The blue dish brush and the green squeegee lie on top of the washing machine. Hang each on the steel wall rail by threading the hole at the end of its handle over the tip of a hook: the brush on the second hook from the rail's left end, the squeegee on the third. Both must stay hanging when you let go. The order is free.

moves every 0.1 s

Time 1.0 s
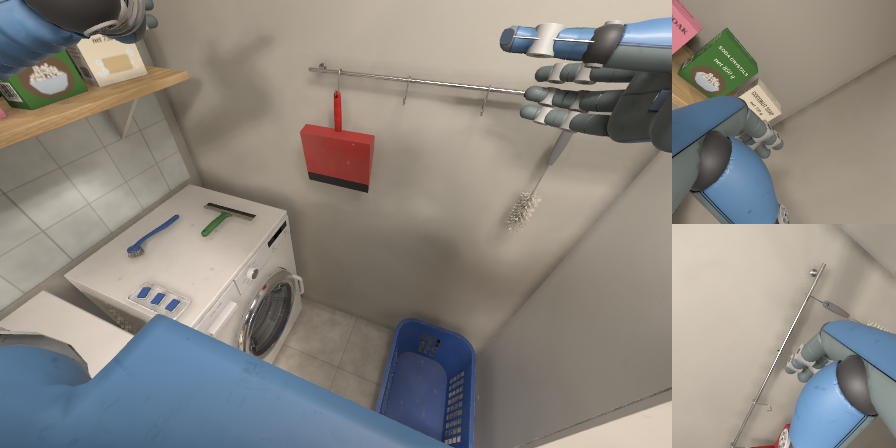C542 R573524362434507575570542557153t526483696i537667699m507668700r478668694e667487218 L426503414533506594594486468154t526517696i537333699m507332700r478331694e342537317

R501499498 L501498498
R501501498 L501500498
R501506498e499508504 L501506498e502508503
R501514498e499516504 L501514498e502516503
R501523498e500525504 L501523498e501525502
R501531498e501531506 L501530498e500529501
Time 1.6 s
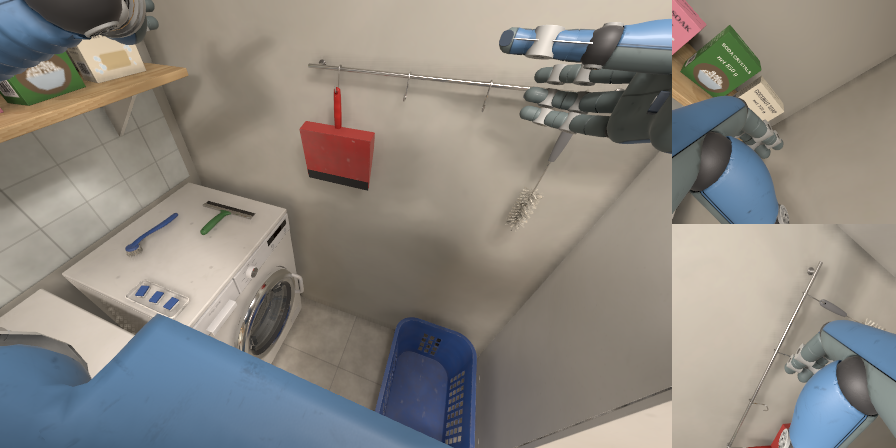C542 R573524362434508575571542557153t526483696i537667699m507668700r478668694e667487218 L426504414533506594594486468154t526517696i537333699m507332700r478331694e342537317

R501532498e501532506 L501531498e500530500
R501531498e501531506 L501530497e501530501
R501527498e500529505 L501527497e501529502
R500526498e499527504 L501525497e502528502
R500527497e499528504 L500526498e502529503
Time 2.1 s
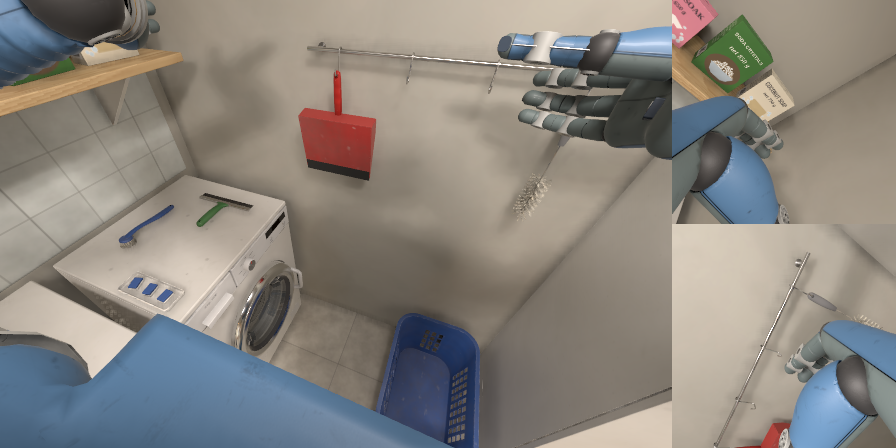C542 R573526362435507575571542557153t526483696i537667699m507668700r478668694e667489219 L426505414533506594594486468154t526517696i537333699m507332700r478331694e341537316

R500527498e499528504 L500526498e502529503
R501527498e499528503 L501526498e502529503
R501526498e499528503 L501526498e502529503
R501523498e499527502 L501523498e503528504
R501517498e498522501 L501517498e503525505
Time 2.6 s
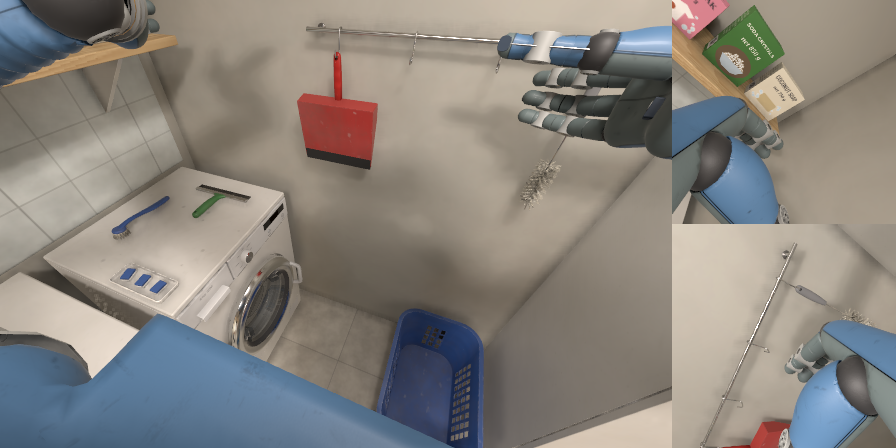C542 R573526362434507575570542557153t526483696i537667699m507668700r478668694e667488219 L426505414533506594594486468154t526517696i537333699m507332700r478331694e342537316

hold
hold
hold
hold
hold
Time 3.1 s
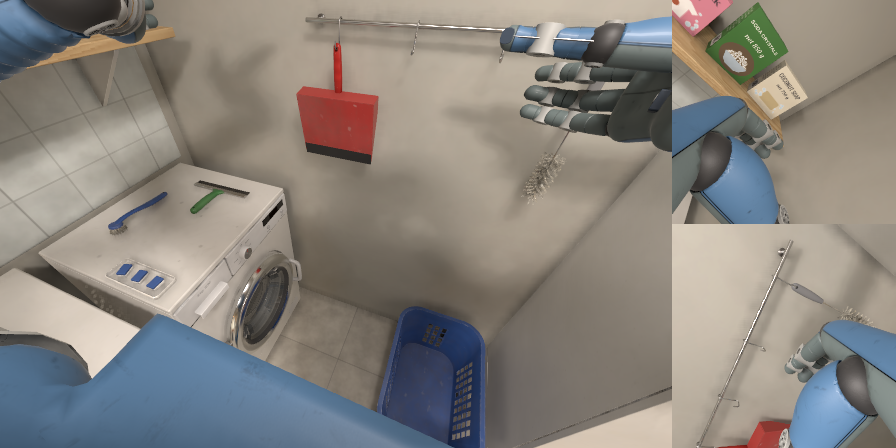C542 R573524362434507575570542557153t526483696i537667699m507668700r478668694e667487218 L426503414533506594594486468154t526517696i537333699m507332700r478331694e342537317

hold
Li497500500m500520499r500508501
Li494500500m500562484r500543498
Li491500499m502588447r502593463
Li493500499m504571426r503591424
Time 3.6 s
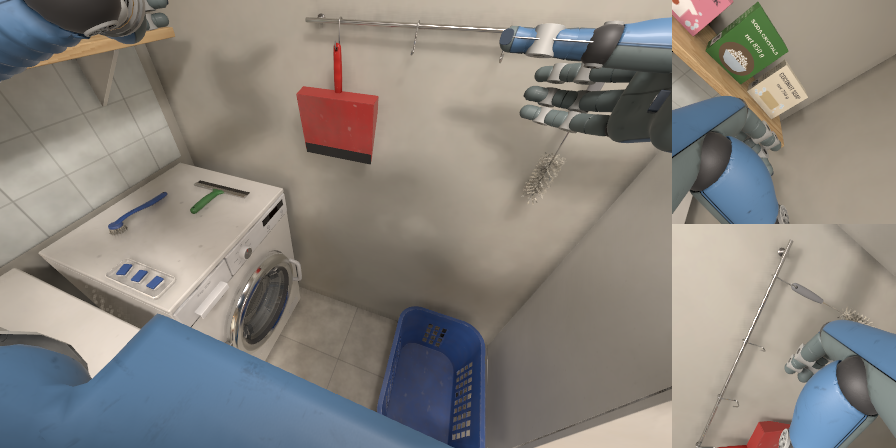C542 R573524362434508575570542557153t526483696i537667699m507668700r478668694e667487218 L426503414534506594594486467126t526517696i531334698m508397680r480383688e342537317

Lm503533441r500551423
hold
Lm500501492r502500485
Lr502501493
R501499498 L500499499t500494502i499508501
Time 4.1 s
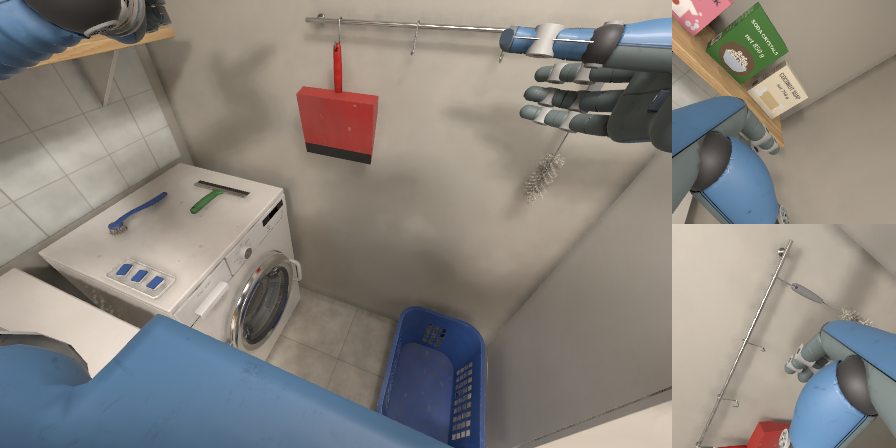C542 R573524362434508575571542557153t526483696i537667699m507668700r478668694e667487218 L426503414533506594594486468108t527518696i527337699m510430620r482435609e342537317

R502501497501499498500 L499502499499500501500t500488502i499513501r500500497
R504504495501499496500 L496508500497500502500
R507509493501498493500 L493516500495500503500t500488500
R511514491501496490500 L490526501492501504500t500490500i500506499
R514521489502495486500 L486536502489501505500t500490500i500509500
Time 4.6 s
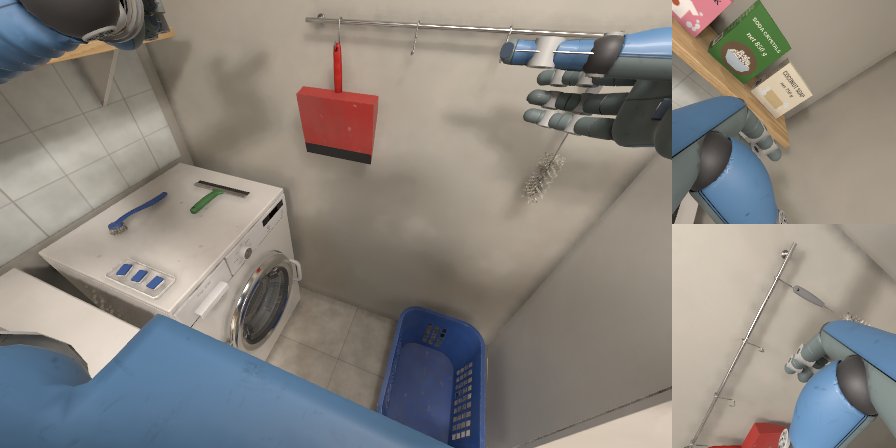C542 R574527361433511574572537559153t526483696i537667699m507668700r478668694e668489216 L424508414533511594594487468083t527500698i526352700m510430620r482435606e340537314

R517526487502493483500 L482544504486502507500t499489500i500510500
R519532485502492480500 L479552505484502508500t500490500i500510500
R521534484502492478500 L477558506482502509500t500490500i500510500
R521536483502491476500 L476561506481502509500t500491500i500510500
R521536483502491476500 L475562507481502509500t500491500i500511500
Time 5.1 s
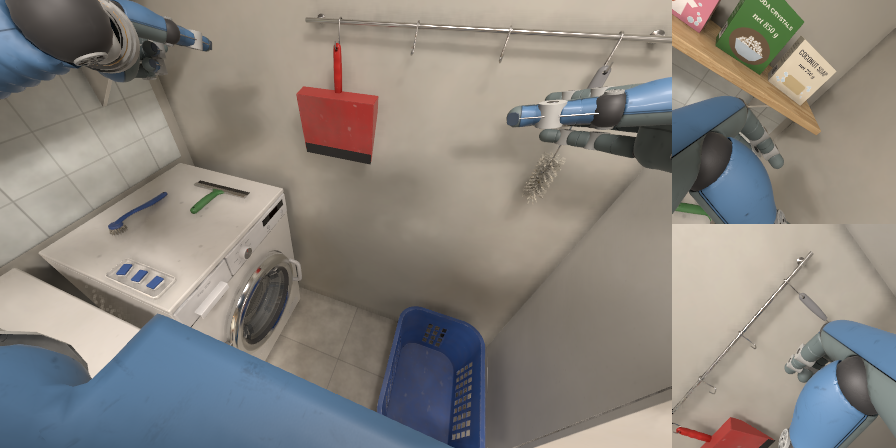C542 R581540355431526567572514568153t526483696i537667699m507668700r478668694e673497208 L416530417534533588594490468060t527485698i526369700m510430620r482435606e334539304

R521537483502491476500 L475562507481502509500t500491500i500511500
R521537483501492476500 L475563507480501509500t500491500i500512500
R520537483501492476500 L476563507480501510500t500491500i500506500
R520537483501492476500 L476563507480501510500t500490500i500506500
R520538483502491476500 L476563508481501510500t500501499i500504499
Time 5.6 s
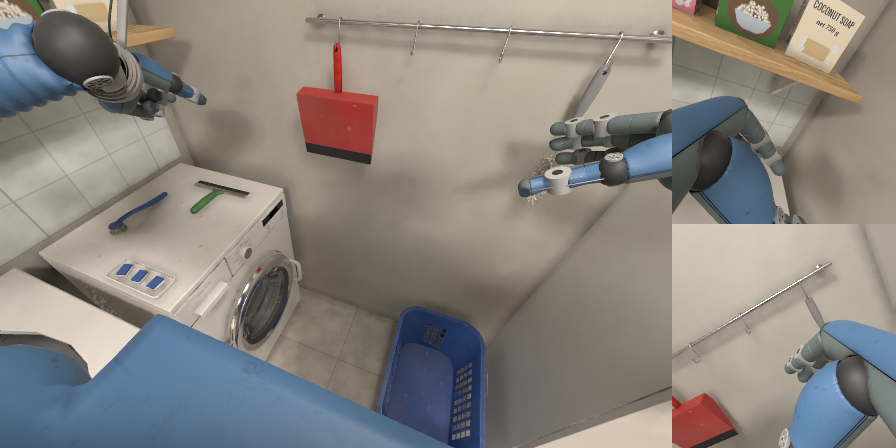C542 R589556349435547560563489577153t526483696i537667698m507668700r478668694e675503199 L406557420530559575594493467039t527471698i527382700m510430620r482435606e332541298

R520538482502491476500 L476564508481501509500t500494499i501512498m500500497r500500498
R520538482502491476500e503513486 L477563508481502509500i500501500m500499500r500500501
R519537482502491475500e502510488 L477564508481502509500t500490499i500506499m500500499r500500498
R519538482501491476500e501508489 L477564509481502510500t500498501i499496501m500500502r500500501
R519538483501491476500 L477564509481501510500
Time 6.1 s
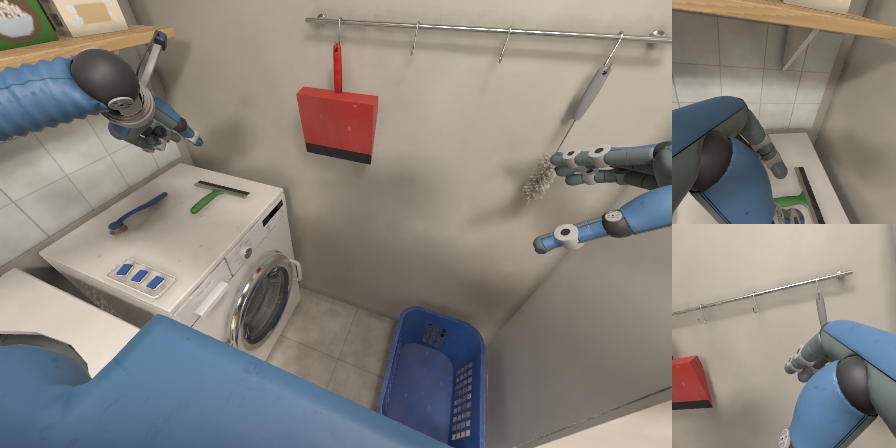C542 R597572343446564555545467583153t526483696i537667698m507668700r478668694e677510191 L396584423524579556594495466028t527464697i527388699m510430618r482435605e332542299

R519538483501492476500 L477564510481501510500t500502501
R519538483502492475500 L477564510482501510500
R518538482502491475500 L478564510482501510500
R518539481502491476500 L478564510482501510500
R518539481501491476500e500503498 L480561513483502510500e519512534
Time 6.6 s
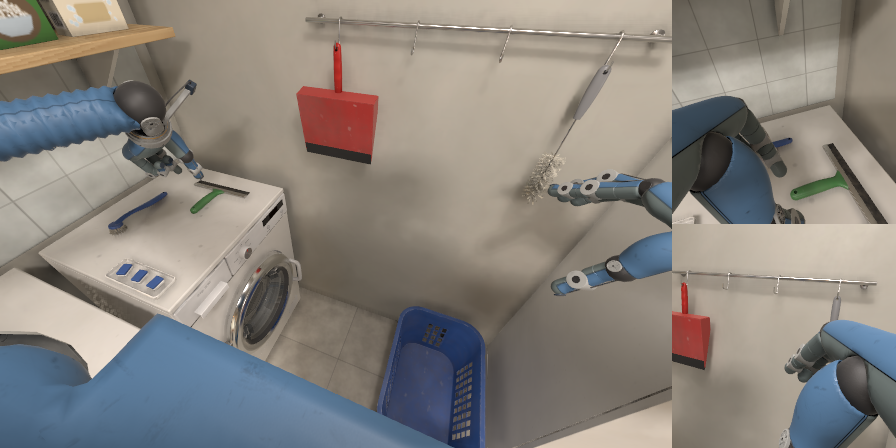C542 R605588336464577552521453585153t526483696i537667698m507668700r478668694e678514186 L387611426515593533593498465032t527465698i527385700m511430619r482435606e336543308

R519539481501491476500e500505498 L482558515485502509500
R518539481501491476500 L485553517487501507500
R518539481501491476500 L488547518490501506500
R518540481502491476500 L492535518494500505500
R518540481502491476500 L495525516497500504500
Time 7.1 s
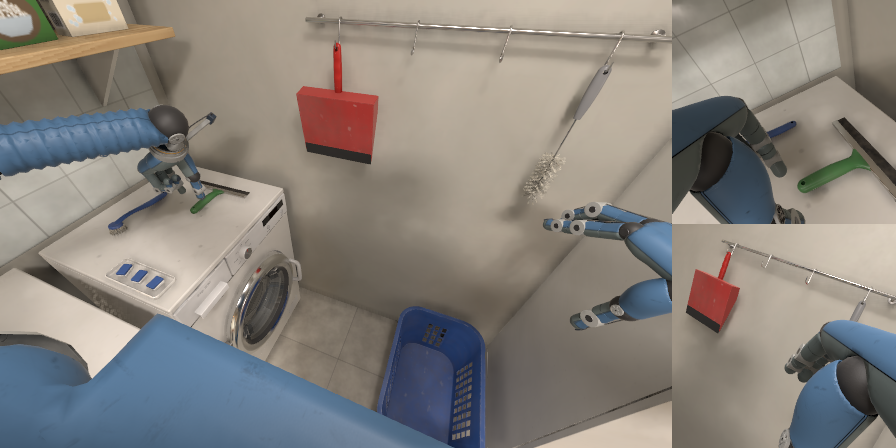C543 R613605330484584552494447584153t526483696i537667698m507668700r478668694e678519182 L380633431507599514593499463032t527465698i527385700m511430619r482435606e343548319

R518541480501491476500 L498514513
R518539480501491476500 L500507509
R517537481501492477500
R516534483501493480500 L501500502
R513529485501494483500e502507505
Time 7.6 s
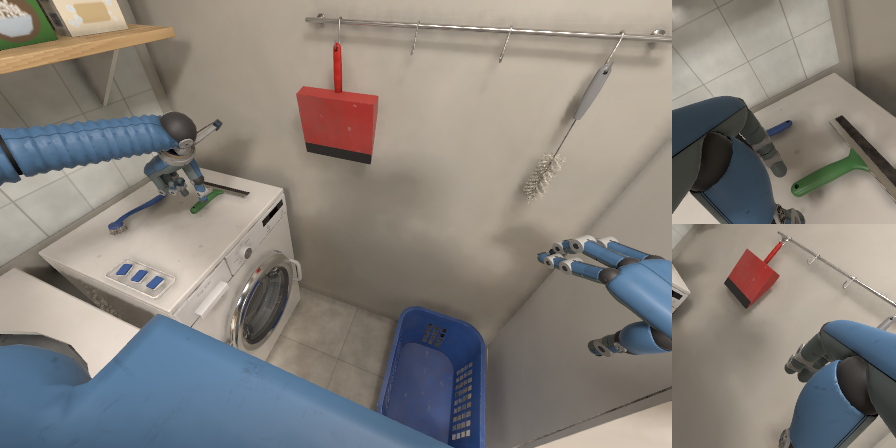C542 R621620324505584554467450580153t526483696i537667698m507668700r478668694e679523181 L379637435505599513593500463032t527465698i527385700m511430619r482435606e346550323

R511523487500495486500e502505503 L501498499500500500500
R508516490500496490500e501503505
R506510492e501500504
R504505495499499497500e501498505
Re501498504
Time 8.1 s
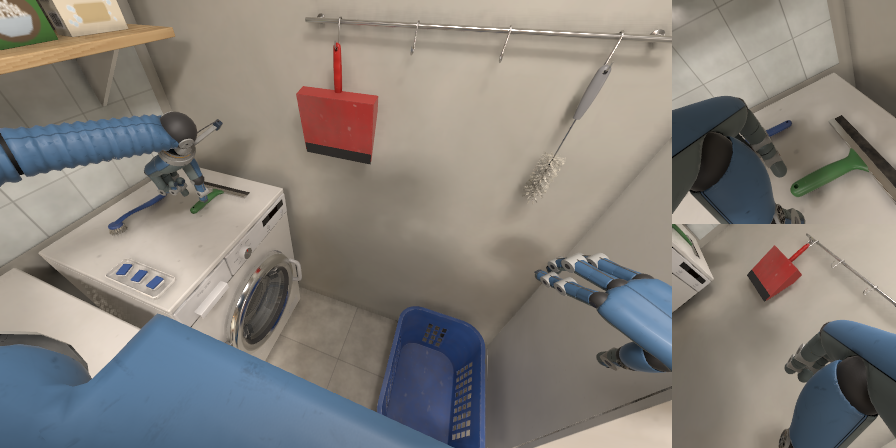C542 R624627321513582556456454578153t526483696i537667698m507668700r478668694e679526181 L379637435505599513593500463032t527465698i527385700m511430619r482435606e346550323

hold
hold
hold
hold
hold
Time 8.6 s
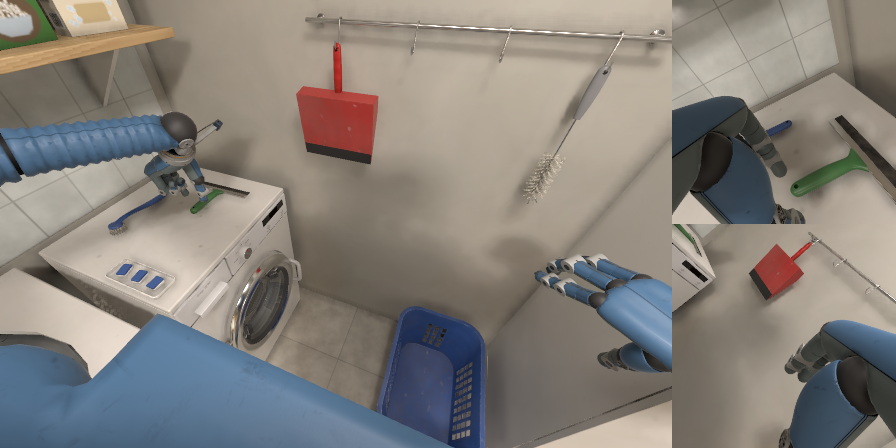C542 R624628321514582555456455578153t526483696i537667698m507668700r478668694e679525182 L379637435505599513593500463032t527465698i527385700m511430619r482435606e346550323

R501498497
R502497496 L501496498
hold
R502497496
hold
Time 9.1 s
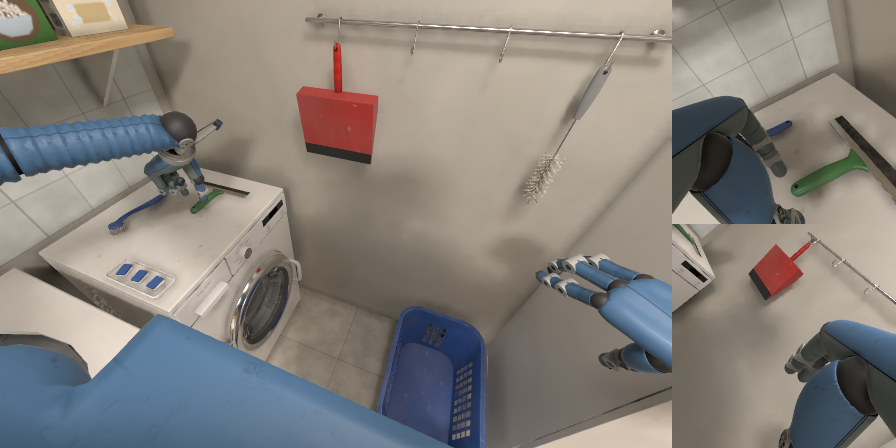C542 R624627320514582555456455578153t526483696i537667698m507668700r478668694e679525181 L379637435505599513593500463032t527465698i527385700m511430619r482435606e346550323

hold
hold
L500499504
L500502511
L500507523
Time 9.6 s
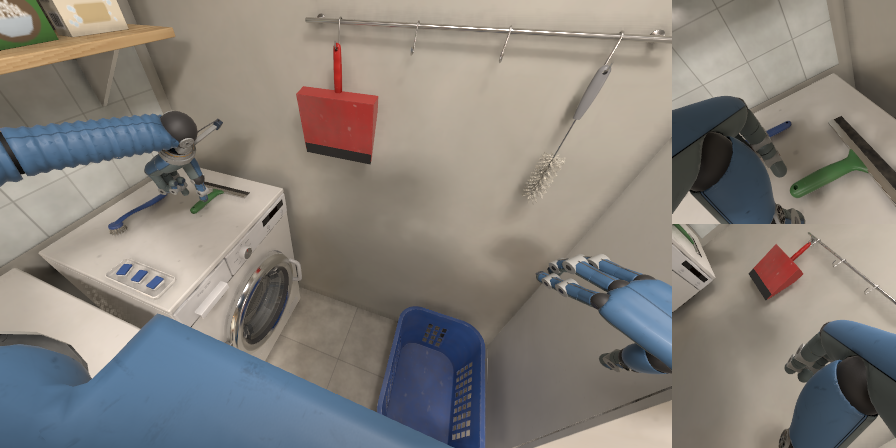C542 R624627320514582555456455578153t526483696i537667698m507668700r478668694e679525181 L379637436505599513593500463032t527465698i527385700m511430619r482435606e347550324

L500512534
L500515542
L499518545e532515533
L499521541502499501500e532517531
L500524533e529518526
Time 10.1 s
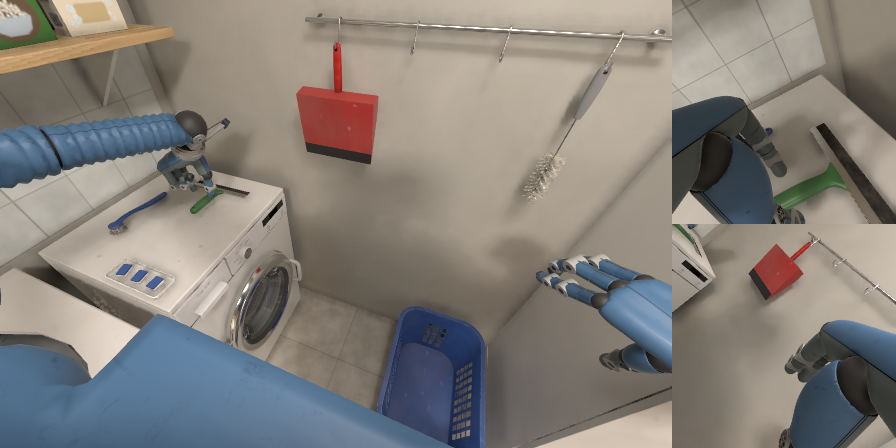C543 R624627320514583555456455578153t526483696i537667698m507668700r478668694e679525181 L378644451506599511593498463032t527465698i527385700m511430619r482435606e356554334

L500524522
L500522512
L500517505
L500512501
hold
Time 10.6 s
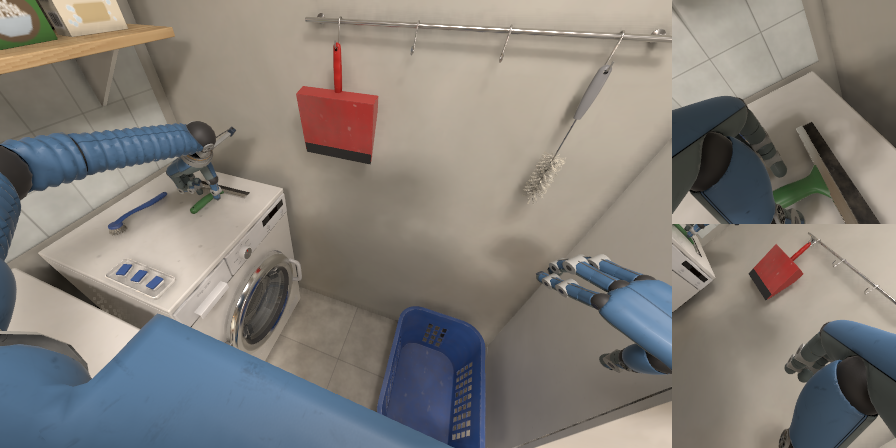C543 R624627320514582555456455578153t526483696i537667698m507668700r478668694e679525180 L378653457505599512593500464032t527465698i527385700m511430619r482435606e361558338

hold
hold
hold
hold
L500500498
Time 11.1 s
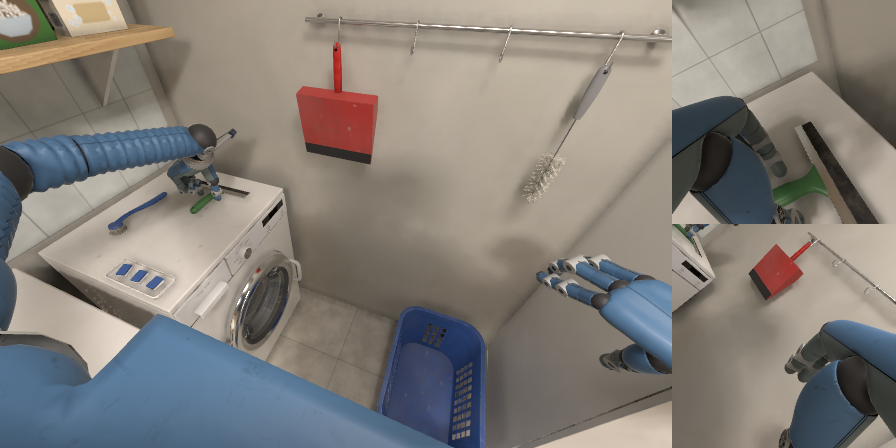C543 R624627320514582555456455578153t526483696i537667698m507668700r478668694e679525181 L378654458505599513593500464032t527465698i527385700m511430619r482435606e361558338

L500502498
L500503498
L501504499
L501504499
L501504499
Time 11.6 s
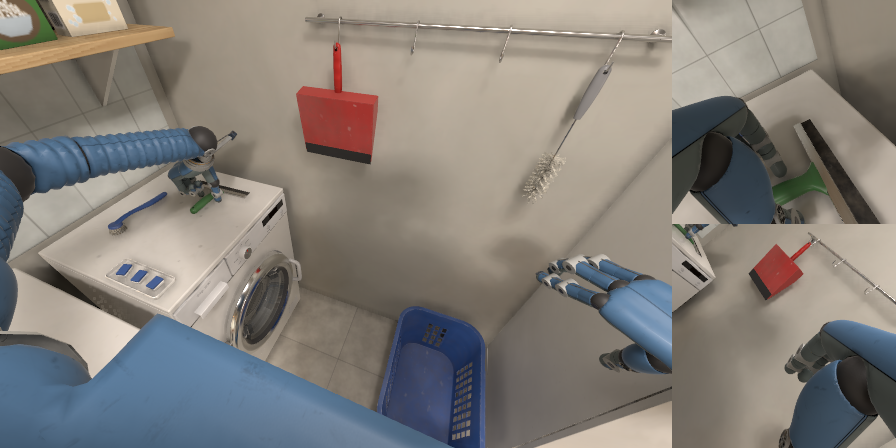C543 R624627320514582555456455578153t526483696i537667698m507668700r478668694e679525181 L378656458505599513593500464032t527465698i527385700m511430619r482435606e362559339

L501504498
L500504498
L500504498
L500497499
L500497499
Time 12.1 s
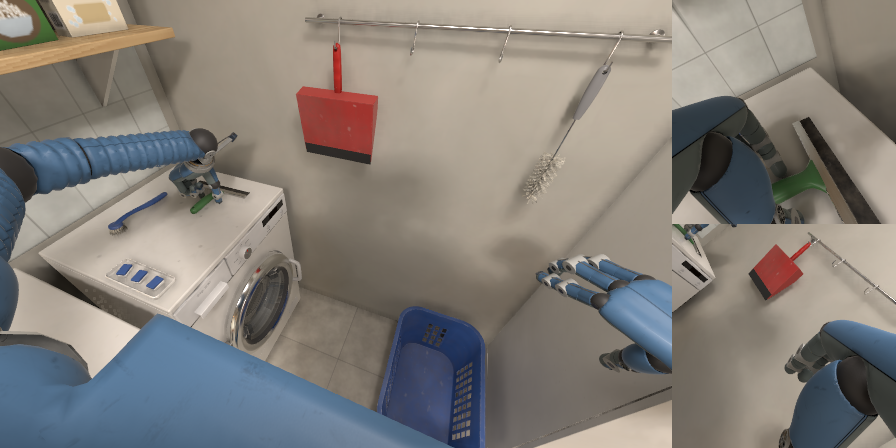C542 R624627320514582555456455578153t526483696i537667698m507668700r478668694e678525181 L378657458505599513593500464031t527465698i527385700m511430619r482435606e362559339

hold
hold
hold
hold
Lt500493500i501507500
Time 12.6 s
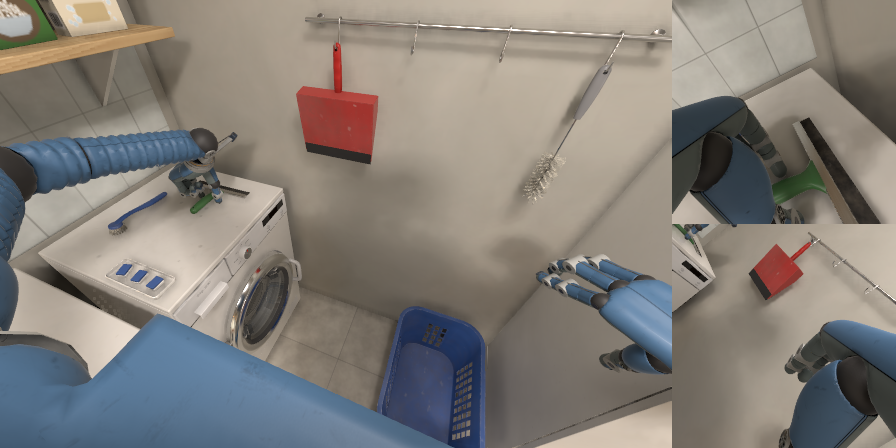C543 R624627320514583555456455578153t526483696i537667698m507668700r478668694e679525181 L378657458505599513593500464032t527465698i527385700m511430619r482435606e362559339

L500498498
L500499498
Lt500495500i500506500
Lt500495500i500506500
Li500506500
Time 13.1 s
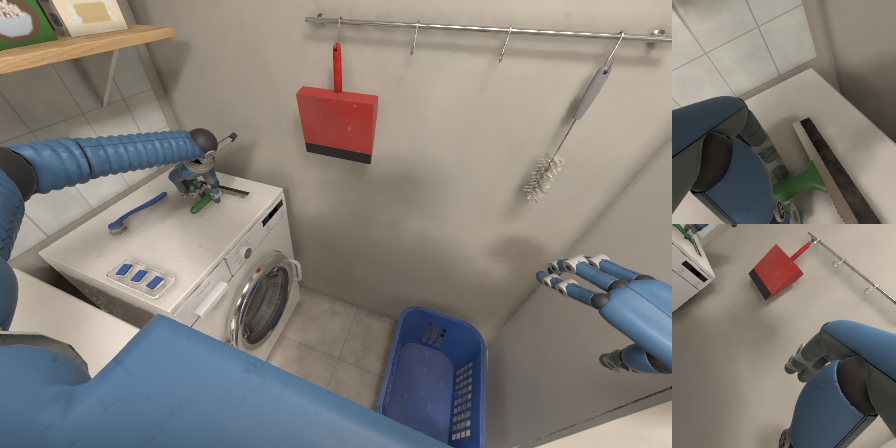C542 R624627320514582555456455578153t526483696i537667698m507668700r478668694e679525181 L378657458505599513593500464019t527457698i528394700m511430619r482435606e362559339

Lt499495500i500507500
Lt499494500i500507500
Li501507500
L501499499t500493499
Lt501490497i502510497m500500499r500500499
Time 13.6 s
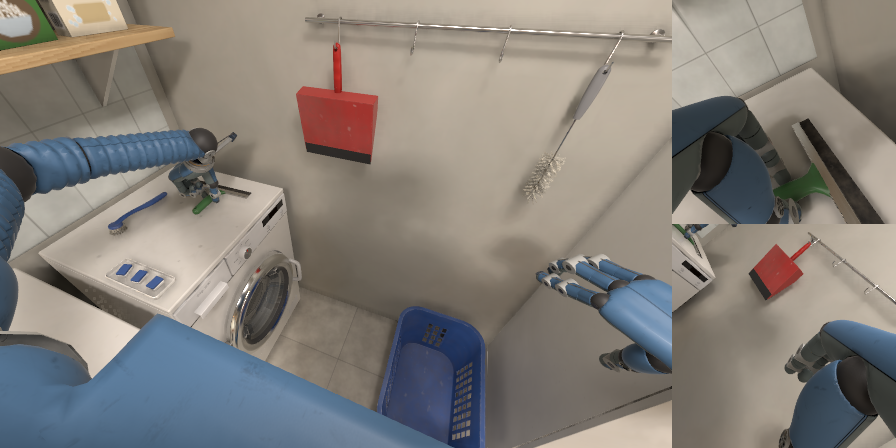C542 R624627320514582555456455578153t526483696i537667698m507668700r478668694e679525181 L378657458505599513593500464011t526453699i529401701m511430620r482435606e362559339

Lt502480494i503519493m500500495r500500495
Lt503472491i505529489m500501495
Lt503471491m500501495r500500495
L500497499m500500495r500500495
L500493499m500500495
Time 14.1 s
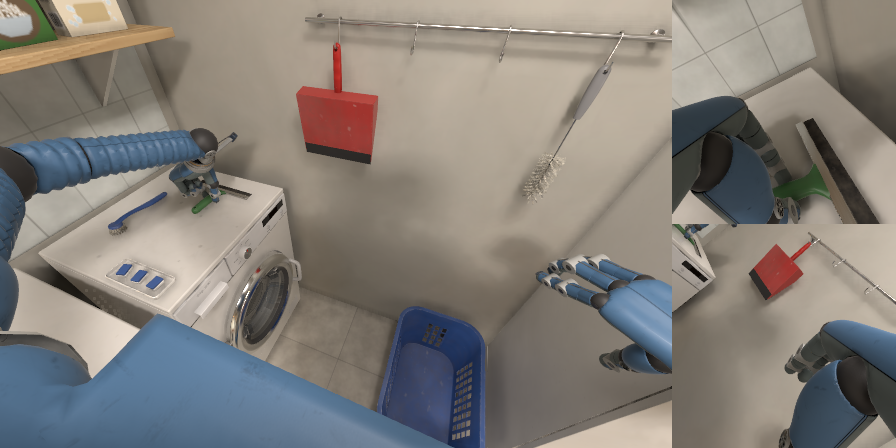C543 R624627320514582555456455578153t526483696i537667698m507668700r478668694e679525181 L378657458505599513593500464008t526451698i530403700m511431613r482435600e362559339

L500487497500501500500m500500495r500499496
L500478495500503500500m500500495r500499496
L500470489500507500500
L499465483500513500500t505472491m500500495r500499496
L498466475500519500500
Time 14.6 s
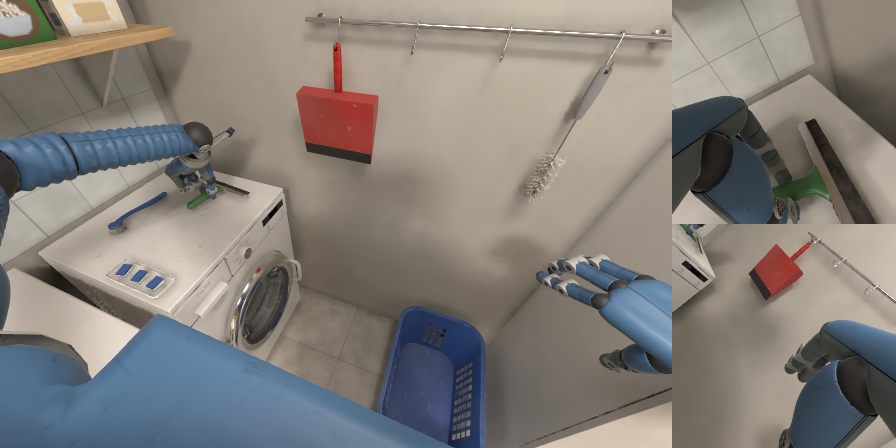C543 R624627320514583555456455578153t526483696i537667698m507668700r478668694e679525180 L378650455505599513591501458008t525451698i530403700m511430606r482434594e357555335

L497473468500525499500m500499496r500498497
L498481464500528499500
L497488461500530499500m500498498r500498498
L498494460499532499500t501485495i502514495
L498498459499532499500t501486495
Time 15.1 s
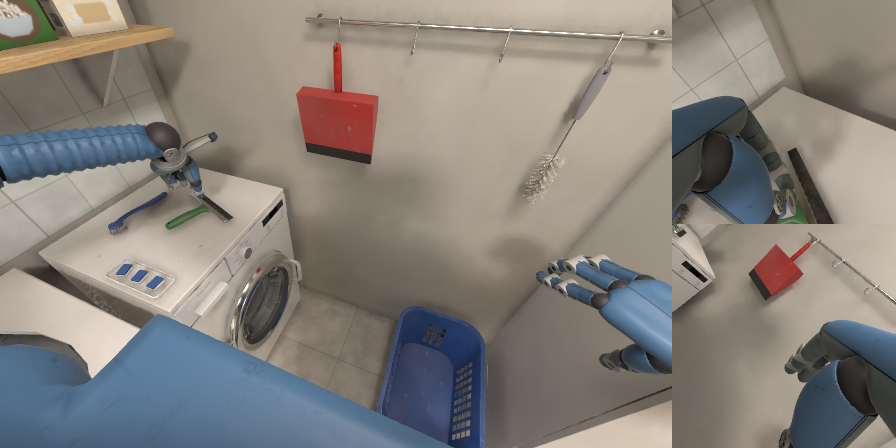C542 R624627320514582555456455578153t526483696i537667698m507668700r478668694e679525181 L377643443509599510570501428000t528437694i532418696m511428601r481431590e342549317

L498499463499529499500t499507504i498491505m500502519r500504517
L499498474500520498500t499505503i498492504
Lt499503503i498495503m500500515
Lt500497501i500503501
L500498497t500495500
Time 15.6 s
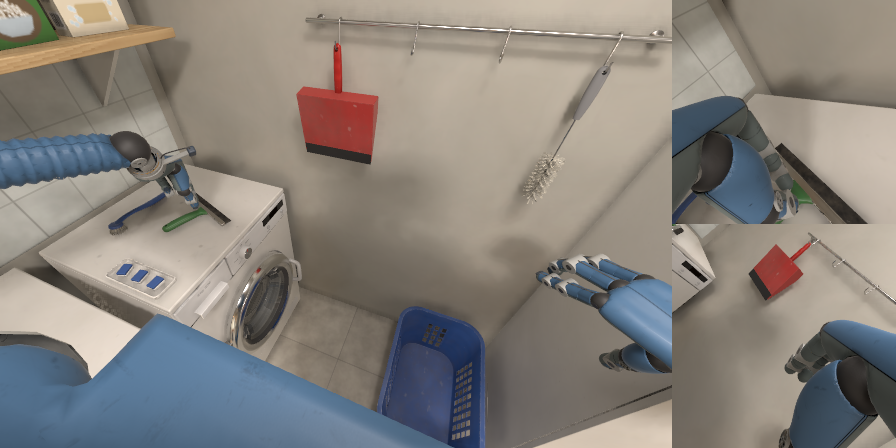C542 R625627320514582555456455578153t526483696i537667698m507668700r478668694e679525181 L377643434512599507549501413000t527441698i530411701m511430620r482435607e335545305

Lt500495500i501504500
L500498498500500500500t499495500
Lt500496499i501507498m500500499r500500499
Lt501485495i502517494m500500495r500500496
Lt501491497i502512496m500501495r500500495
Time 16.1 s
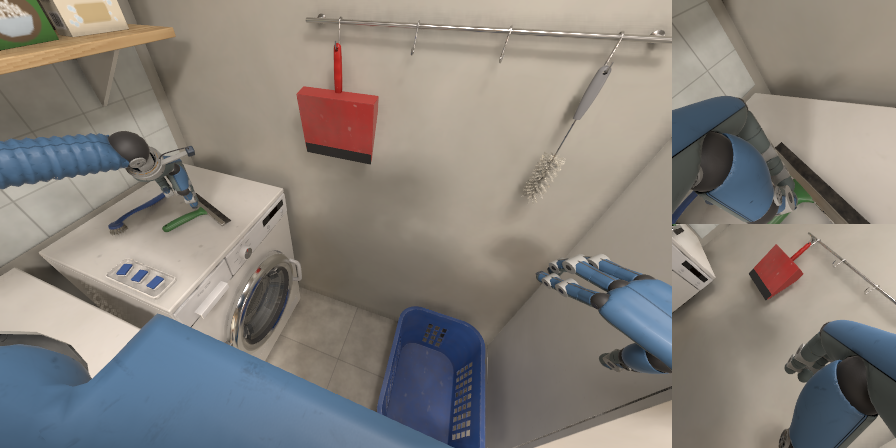C542 R625627320514582555456455578153t526483696i537667698m507668700r478668694e679525181 L377643433512599507548500412000t526436698i530416700m511430618r482435605e335545304

Lt501494498i501507498
L500498499500499500500t500506499i499494500m500501500r500501500
L499499498500498500500t499523501i497478501m500500503r500500503
L498499498500497500500t501523501i497471500m500499504r500500504
L498500497500496500500t500523500i498479500
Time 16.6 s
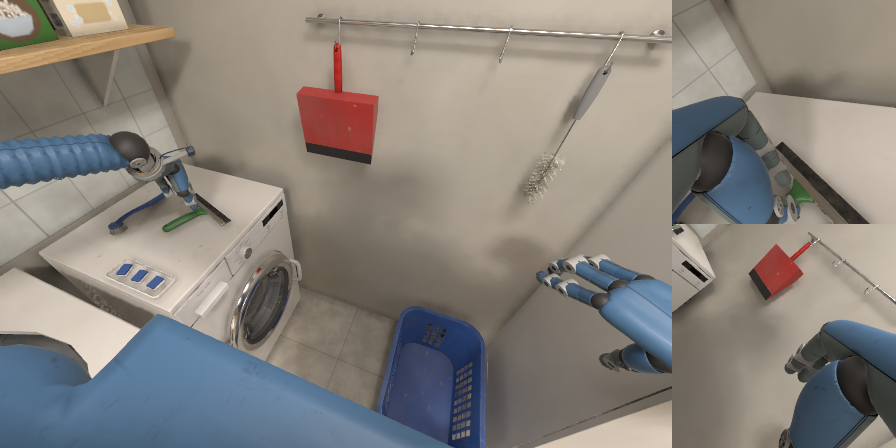C542 R625627320514583555456455578153t526483696i537667698m507668700r478668694e679525181 L377643433512599507550500413014t526454698i528398701m511430618r482435605e335545305

L497501497500495500500i498486499
L497502497500494500500m500500501
L497502497500493500500t500502500
L497502497500493500500i500499500
L497502497500493501500
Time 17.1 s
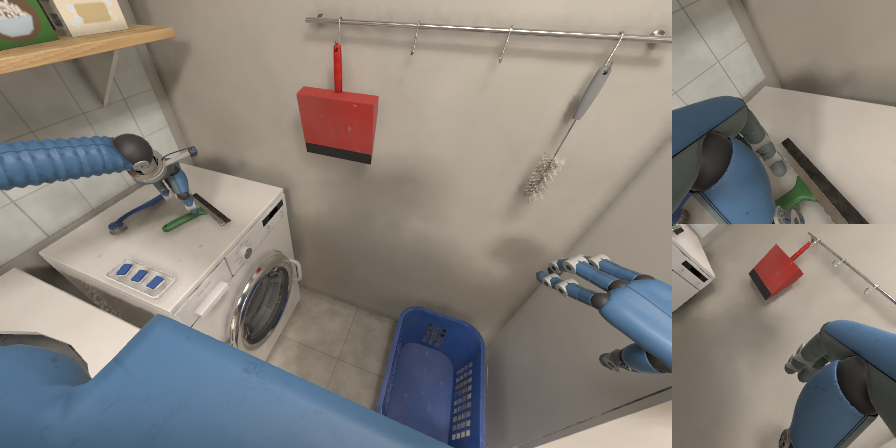C542 R625627320514582555456455578153t526483696i537667698m507668700r478668694e679525181 L375645433512599508557500418033t526466698i527384700m511430620r482435606e335546305

L496502497500494501500
L496502497500494501500
L496502497500494500500
L497502497500494500500
L497502497500494500500
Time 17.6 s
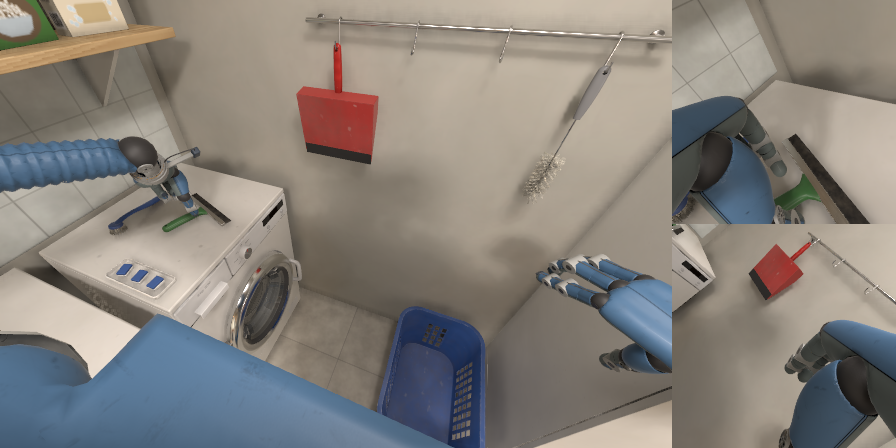C542 R625627320514582555456455578153t526483696i537667698m507668700r478668694e679525181 L374646432511599509564500423033t526466698i527384700m511430620r482435606e336546307

L497502497500494500500
L497502497500494500500
L497502497500493500500
L496503497500493501500
L496503497500494501500
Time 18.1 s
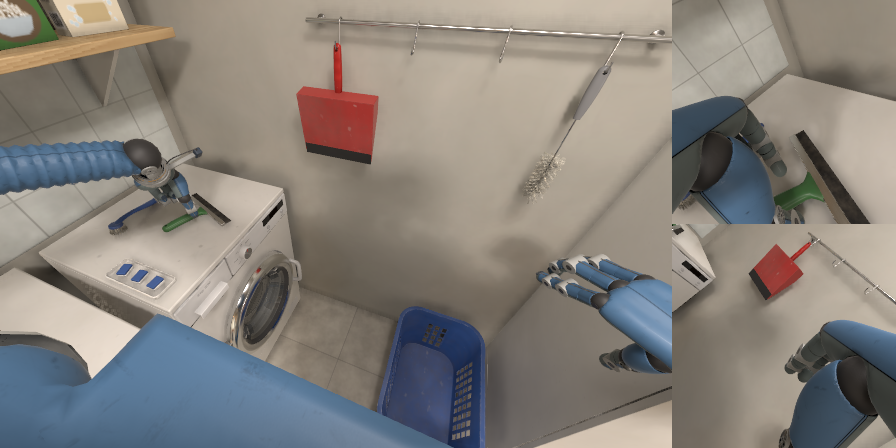C542 R625627320514582555456455578153t526483696i537667698m507668700r478668694e679525181 L372648431510599510570500429033t526466698i527384700m511430620r482435606e337547308

L495505497500494500500
L493509496
L493514496500497500500
L494517496
L497517497
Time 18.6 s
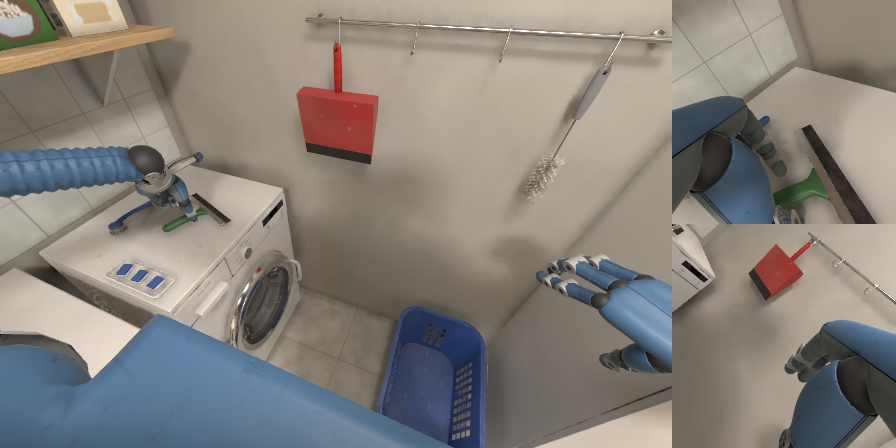C542 R625627320514582555456455578153t526483696i537667698m507668700r478668694e679525181 L370653431510599510574500433033t526466698i527384700m511430620r482435606e337547309

L498513497
L500509498
hold
hold
Lt500499500
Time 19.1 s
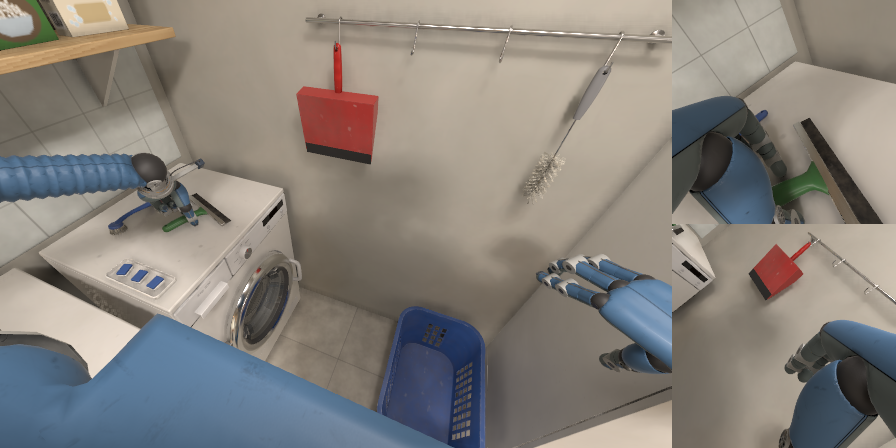C542 R625627320514582555456455578153t526483696i537667698m507668700r478668694e679525181 L369657430509599510574500433033t526466698i527384700m511430620r482435606e338548310

hold
hold
Lt500495500i500505500
hold
Li500506500
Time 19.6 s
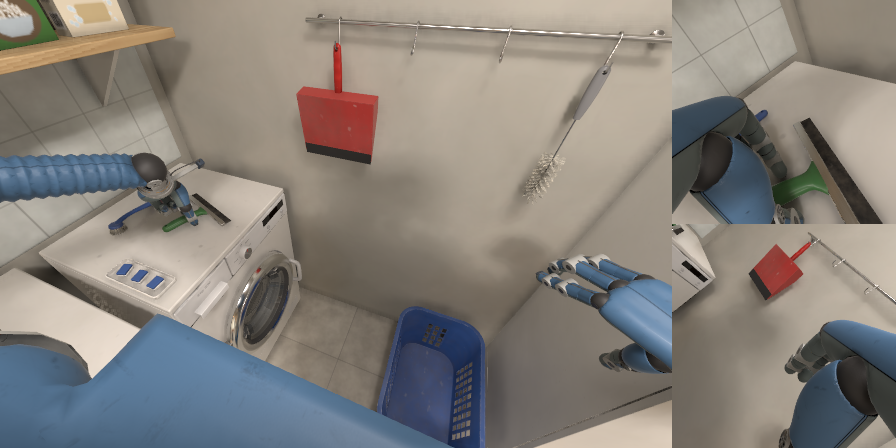C542 R625627320514582555456455578153t526483696i537667698m507668700r478668694e679525181 L369657430509599510574500433028t526463698i527387700m511430620r482435606e338548310

Lt500496500i500506500
Lt500496500i500506500
Li501507500
Lt500496500i501507500
Lt500496500i501507500
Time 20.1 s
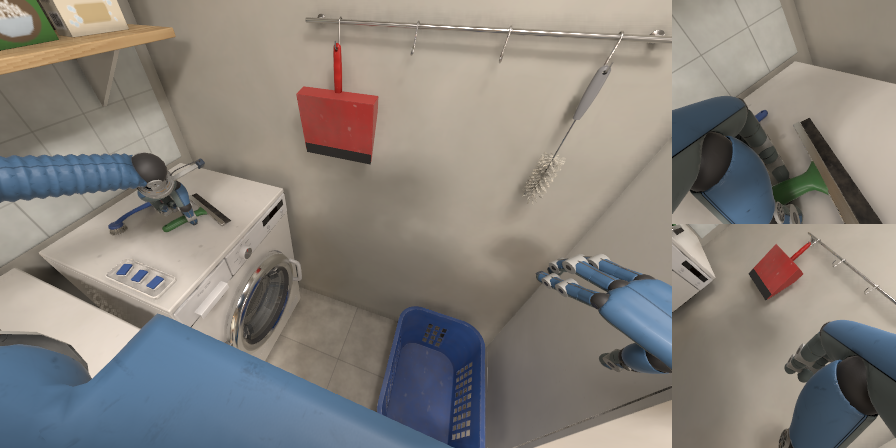C542 R625627320514582555456455578153t526483696i537667698m507668700r478668694e679525181 L369657430509599510574500433020t526459698i528396700m511430620r482435606e338548310

Lt500496500i501507500
Lt500495500i501507500
Lt500495500i501507500
Lt500495500i500504500
Lt500493498i501508497m500500499r500500499
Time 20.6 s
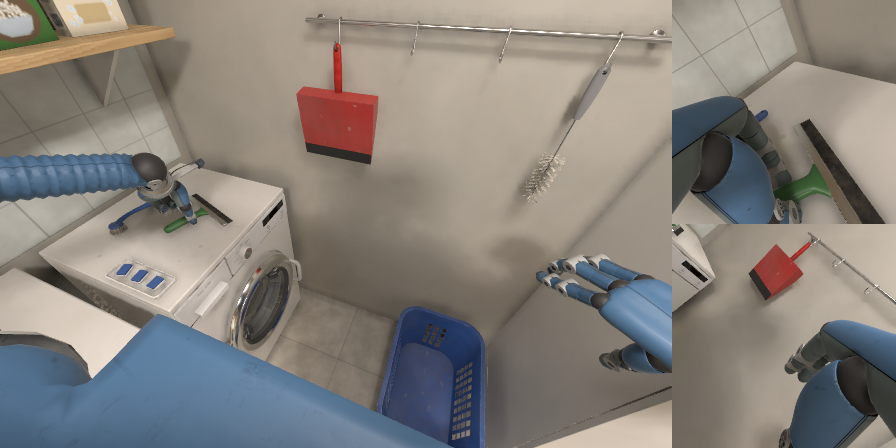C542 R625627320514582555456455578153t526483696i537667698m507668700r478668694e679525181 L369657430509599510574500433012t527455698i529403701m511430620r482435606e338548310

Lt502483495i503518493m500500495r500500496
Lt503473492i505527490m500501495r500500495
Lt503472492i505527490m500501495r500500495
Lm500500495r500500495
L500497499t503472492m500500495r500499495
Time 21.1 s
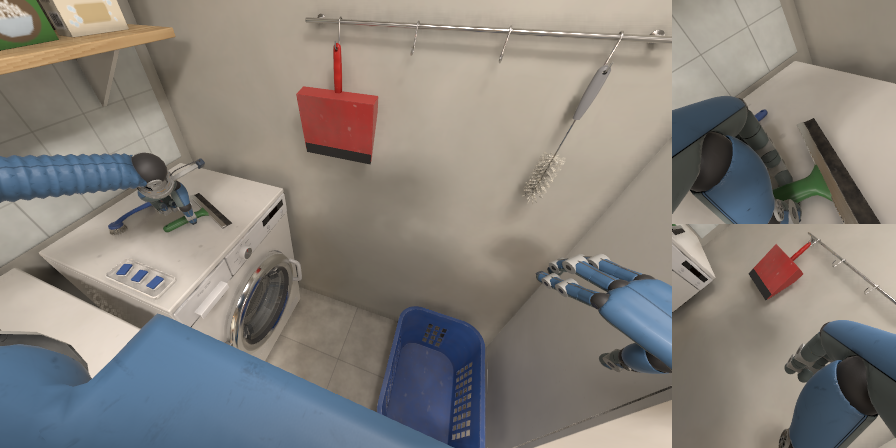C542 R625627320514582555456455578153t526483696i537667698m507668700r478668694e679525181 L369657430510599510574500433010t526454698i531406700m511430613r482435600e338548310

L500496498500501500500m500500495r500499496
L502495496501504500500m500500495r500499496
L504494494501509500500m500500495r500499496
L507493491501514500500m500500495r500499496
L509494489500519500500
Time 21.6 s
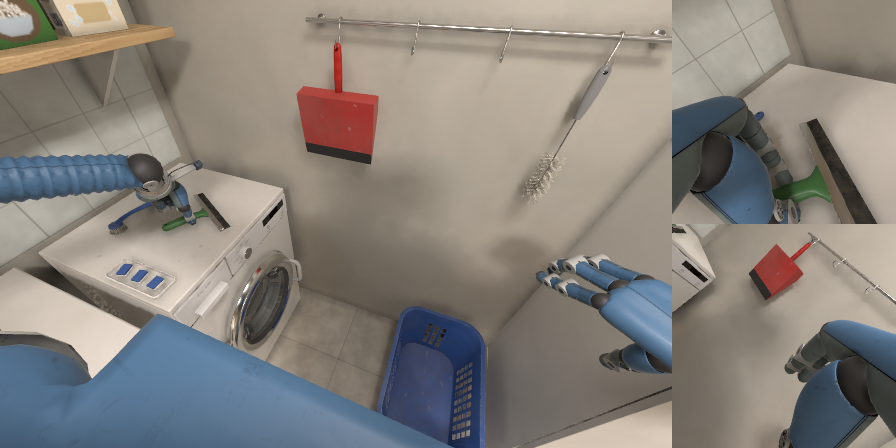C542 R625627320514583555456455578153t526483696i537667698m507668700r478668694e679525181 L370656429510599510569500428010t525453698i531406700m511430605r481433593e336547307

L510495486500523500500t505472492m500499497r500498498
L510496485500525500500
L509497483501526500500m500498498r500498498
L509497483501527499500
L507497482501527499500
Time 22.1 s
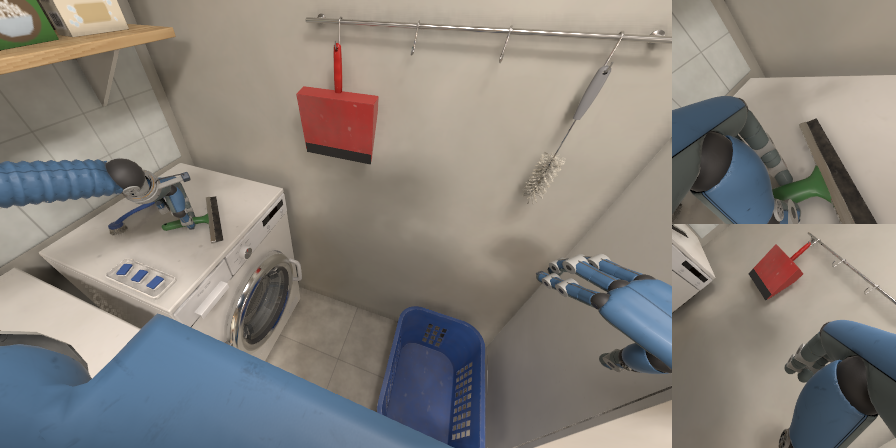C542 R625627320514582555456455578153t526483696i537667698m507668700r478668694e679525181 L374656424512599506542500409011t525453698i531406700m511428601r481431590e332545299

L506497482500527499500
L505498482500526499500
L504499483500525499500
L503499485501521499500
L501499488501516499500t506472492i503526490
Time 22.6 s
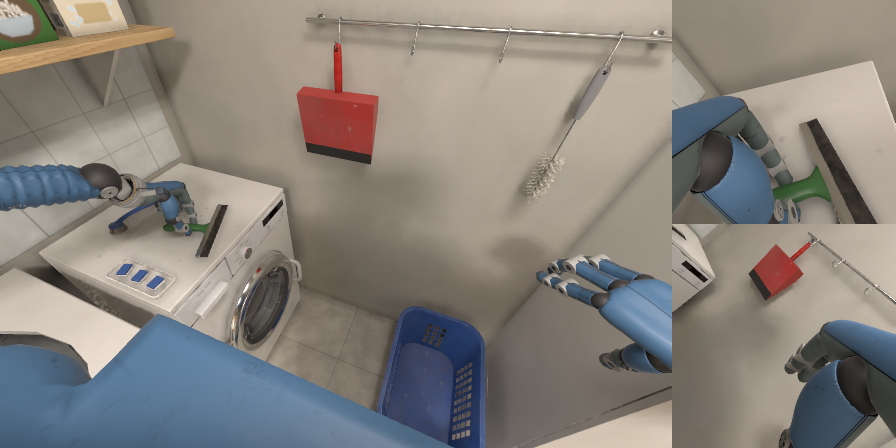C542 R625627320514582555456455578153t526483696i537667698m507668700r478668694e679525181 L376656417513599501507500400011t525453698i531406700m511428601r481431590e330543292

L501499492501510499500
L501499495500506499500
hold
hold
hold
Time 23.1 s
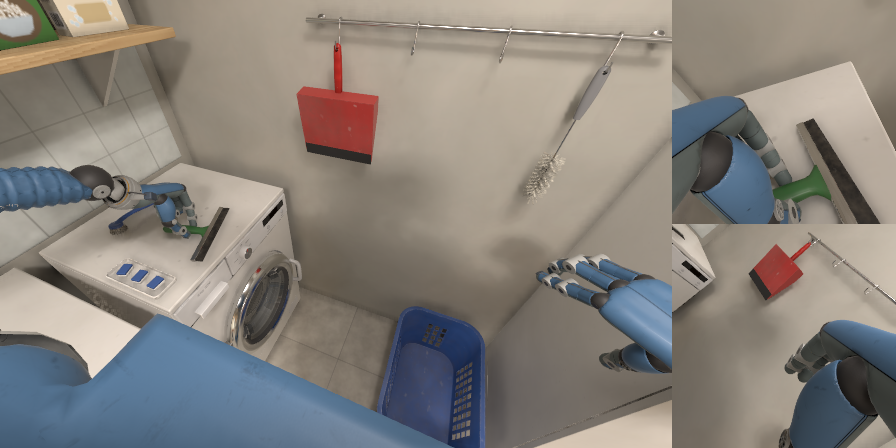C542 R625627320514582555456455578153t526483696i537667698m507668700r478668694e679525181 L376657415514599500498500400011t526453698i530406700m511428601r481431590e329542291

hold
hold
L500498498t504482495i502517494
Lt501496499i500504499
L499498499t500501500i500499500
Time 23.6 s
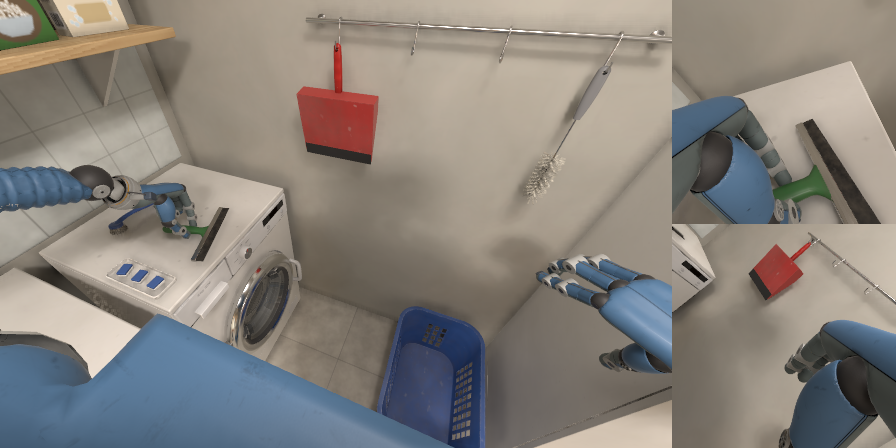C542 R625627320514582555456455578153t526483696i537667698m507668700r478668694e679525181 L376657415514599500498500400012t526454698i529405700m511428601r481431590e329542291

L499498499t500502500i500498500
L498498499t500503500i500497500
Lt500505500i499494500m500501502r500501502
L499494499t501513500i498483500m500502508r500502508
L500489498t501510500m500501506r500505510e501497501
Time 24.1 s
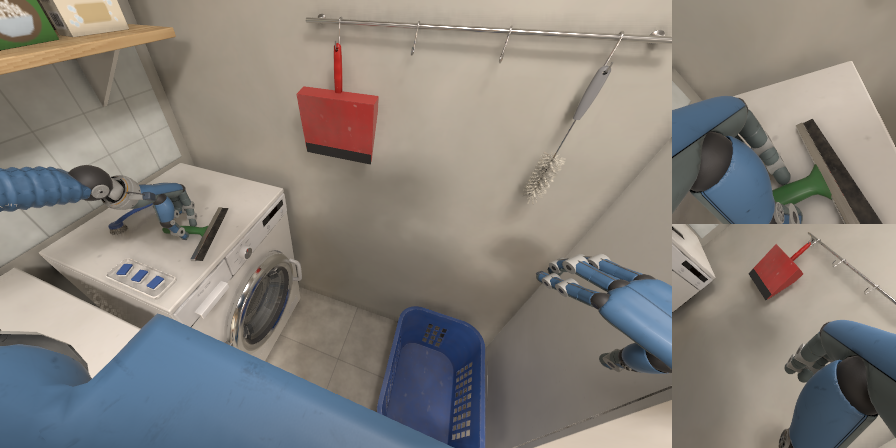C542 R625627320514582555456455578153t526483696i537667698m507668700r478668694e679525181 L376657415514599500498500400023t526461698i529396700m511429604r482432592e329542291

L500480498500497500500t500504500m500501511r500504511e500494496
L501472498500493499500t500499500m500499507r500501508
L501467498500486498500i499499500m499500509r500500506
L502466498501479497500m499501505
L503471497501471497500m500500504r500500502
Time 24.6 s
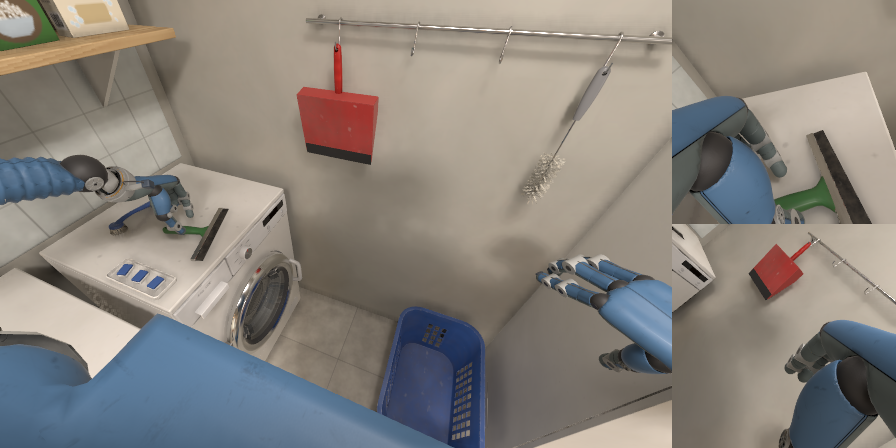C542 R625628320514582555456455578153t526483696i537667698m507668700r478668694e679525181 L376648415516599502510500401032t527466698i527385700m511430617r482436606e328540287

L503477497502466496500m500500503e499506499
L504485497503462496500m500499502
L504491498504459496500
L505495498504458496500
L506497498504457496500
